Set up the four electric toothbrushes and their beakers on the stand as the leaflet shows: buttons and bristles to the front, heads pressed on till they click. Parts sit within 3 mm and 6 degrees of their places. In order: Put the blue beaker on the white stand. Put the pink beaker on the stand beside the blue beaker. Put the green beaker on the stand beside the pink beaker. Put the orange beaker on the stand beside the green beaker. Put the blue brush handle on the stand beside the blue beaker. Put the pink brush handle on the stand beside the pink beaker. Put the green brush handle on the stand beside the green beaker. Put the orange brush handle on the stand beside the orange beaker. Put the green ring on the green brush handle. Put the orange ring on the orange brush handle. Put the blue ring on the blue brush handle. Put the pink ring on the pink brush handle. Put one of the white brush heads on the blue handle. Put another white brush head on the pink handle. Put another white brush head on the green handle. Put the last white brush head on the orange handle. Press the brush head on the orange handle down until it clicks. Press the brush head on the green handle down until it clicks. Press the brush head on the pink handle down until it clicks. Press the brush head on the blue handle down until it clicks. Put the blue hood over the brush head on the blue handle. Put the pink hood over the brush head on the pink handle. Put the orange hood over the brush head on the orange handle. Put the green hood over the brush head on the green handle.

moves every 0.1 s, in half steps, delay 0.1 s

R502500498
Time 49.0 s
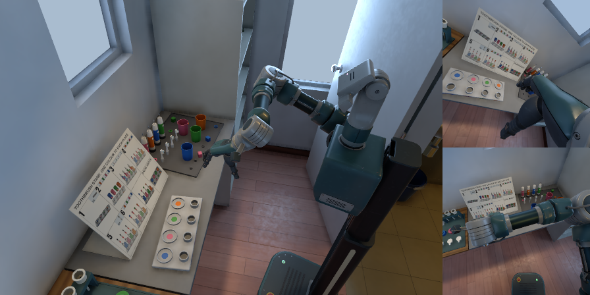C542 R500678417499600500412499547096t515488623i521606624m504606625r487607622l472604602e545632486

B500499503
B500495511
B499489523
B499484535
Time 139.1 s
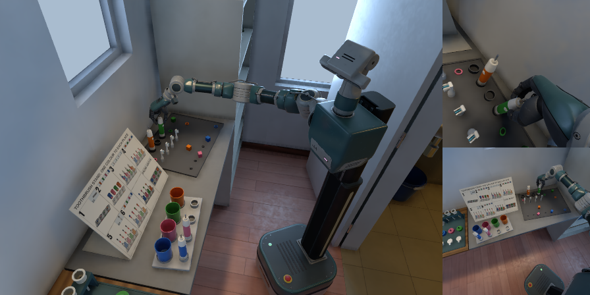C542 R422725547500600501401500483021t515527624i524563626m506562625r490541566l479539559e528681550

Rt501517495i498490497m500494497r500500497l501500497
Rt502518495i498489497m500493497r500500497l501500498
Rl500500498
Rt502519494r499500497l500500498
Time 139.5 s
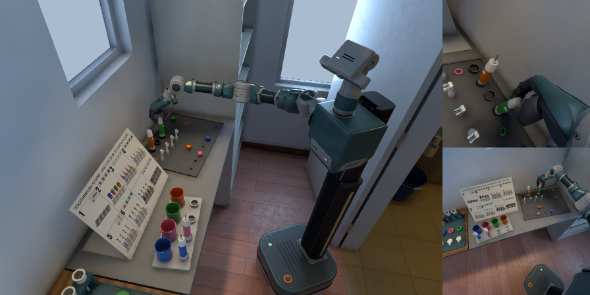C542 R422725547500600501401500483018t515528624i524562626m506562625r491540561l479539555e529681550

Rl500500498
Ri498488496m500492497r500501497l500501498
Rt502520494l500501498
Rr500501498
Rt503521494i498487496r500501498l500501499
R504494499t503521493m499491496
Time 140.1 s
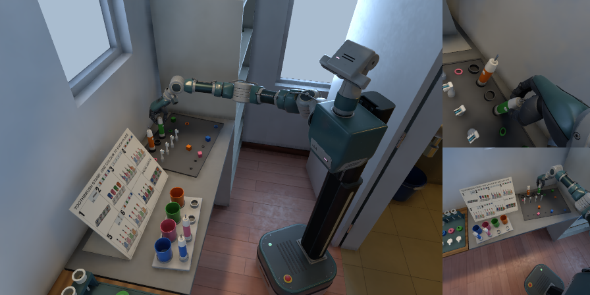C542 R422725547500600501401500483018t515529624i524562626m507562625r490541557l479540552e529681550

R504478497t503522493i497487495r499501499l500501499
R504458497r499501499
R507434493t503523492i497486495
R510420487500498500500t503524492m500490496r500501500e494468503
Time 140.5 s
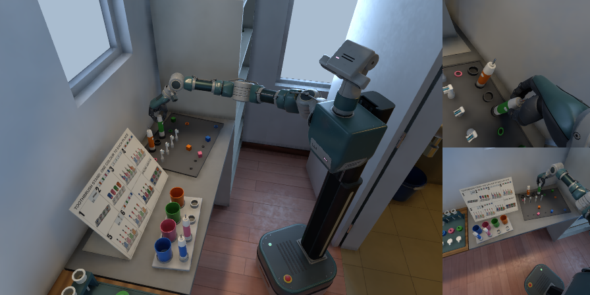C542 R422720547500600501401500483018t515529624i524562626m506561625r490542556l478541551e528680550

R518416465
R525424444500496500500i498485495
R534440421
R538454406500496498500
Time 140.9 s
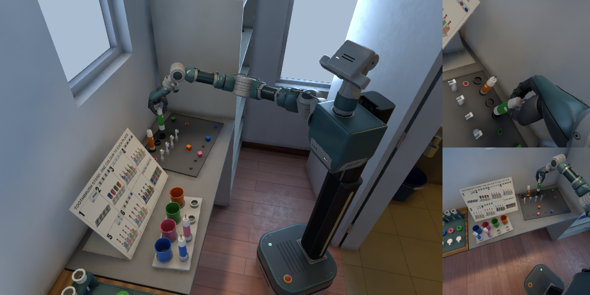C542 R426703537499600501402499481018t515529624i524562626m506561625r490543556l478542551e530674553

R541468396500496498500
R540476392500494500500
R542484391500494500500
R542488393500494500500e495502493
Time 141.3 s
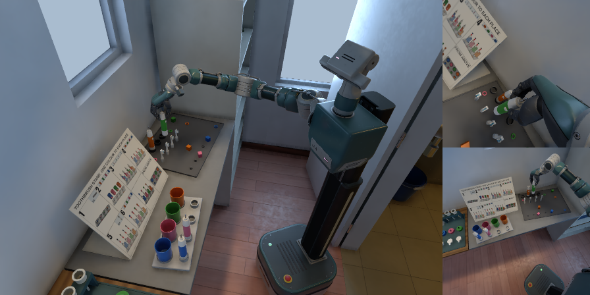C542 R433698518499600501402500478018t515529624i524562626m506561625r490543556l478542551e530675554

R542492391
R542492391500496500500
R544496391500494498500
R542496391498494498500
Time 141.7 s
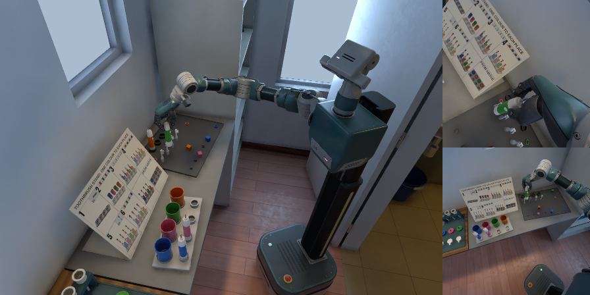C542 R441697496499600501403499475018t515529624i524562626m506561625r490543556l478542551e528676551

R542494391498494500500
R542494391500494500500
R542494391500494500500t504524492e470504454
R542496391500494500500e469502450
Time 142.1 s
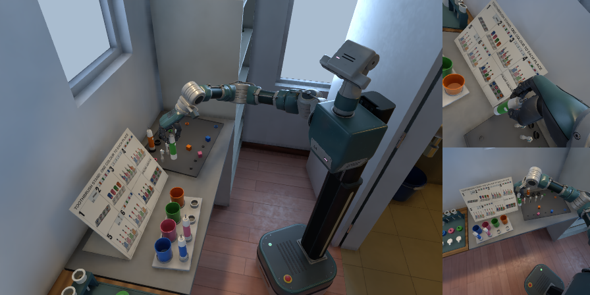C542 R450696474500600500404500471018t515529624i524562626m506561625r490543556l478542551e523678543

R540494394500494500500
R542494391
R542496391500496500500
R542498391500494500500
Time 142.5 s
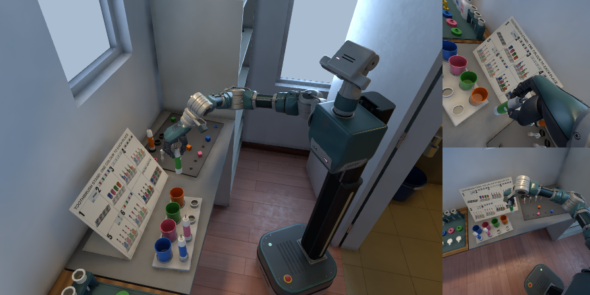C542 R458695452500600500405500468018t516529624i524562626m506561625r490543556l478542551e516679532

R542504393500494500500
R540508394500496500500
R541520396500496500500e484504425
R537530402
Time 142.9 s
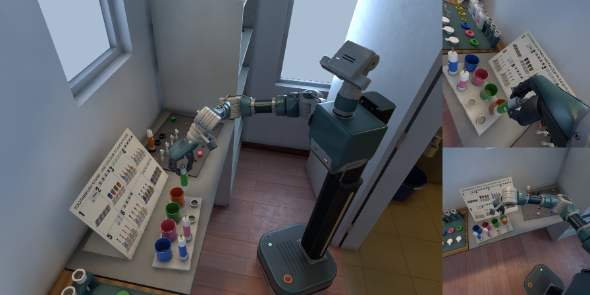C542 R467697428500600500407500464018t516529624i524562626m506561625r490543556l478542551e511680512

R532544419500496502500
R526554436
R517556461498496500500
R512552480
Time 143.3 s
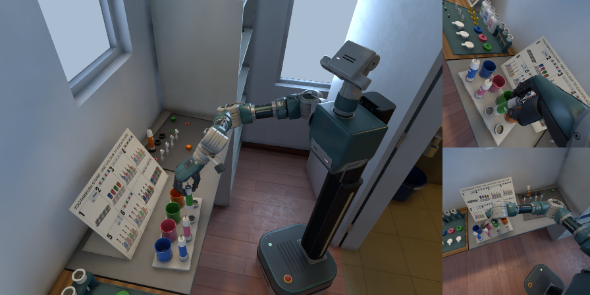C542 R472706415499600501407499463018t516529624i524562626m506561625r490543556l478542551e510683504

R505542493i497485494m499491496
R504530497
R502516498
R502506500
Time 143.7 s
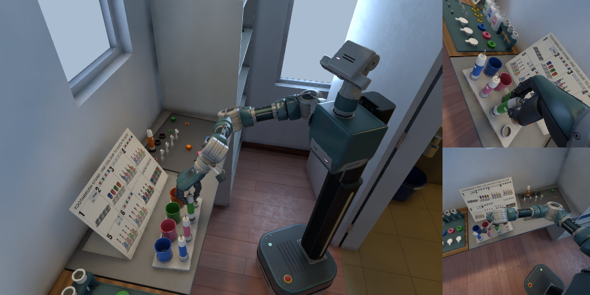C542 R472714414499600500408499462018t516529624i524562626m506561625r490543556l478542551e512689503

hold
R504500499
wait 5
R502500498
hold
hold
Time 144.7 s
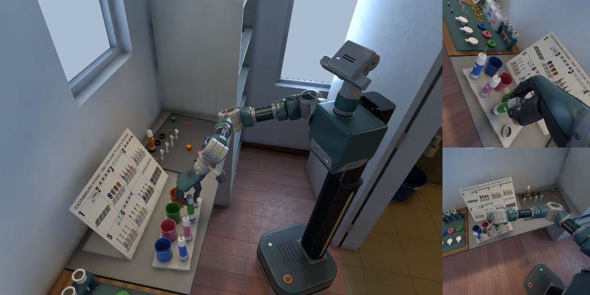C542 R472715414499600500408499462018t516529624i524562626m506561625r490543556l478542551e512689503

R502498500
hold
R502502500502500502500
R502508500503498504500
R504516499i497484494m500492497
R504522499
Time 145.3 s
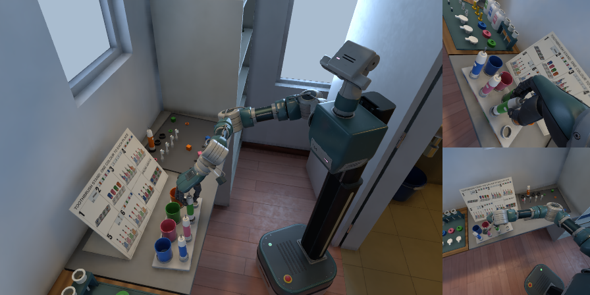C542 R472716414498600501408498461018t516529624i524562626m506561625r490543556l478542551e512689503

R502522500
R502520500
R502516500
R502512498
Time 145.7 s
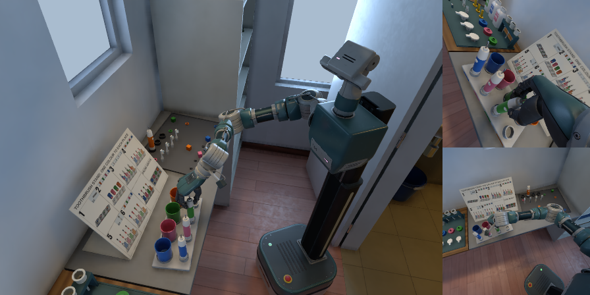C542 R472721414498600501408498461017t516528624i525561626m506561625r490543556l478542551e513691504

R502506498
hold
R504500499
hold
hold
